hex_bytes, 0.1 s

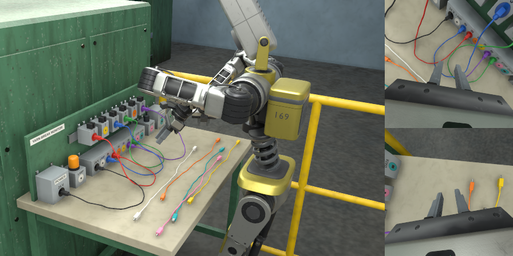R 91 705 1762, 2 81 58, 100 -1 -3, 29. L -97 668 1475, -59 81 -6, -17 -5 98, 29. Base. Camera 809, 2 38 92, 100 -6 0

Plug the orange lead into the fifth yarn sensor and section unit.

7E68CB88E7627FF8D6BD27EB6F885D9178086D2BD4800800800
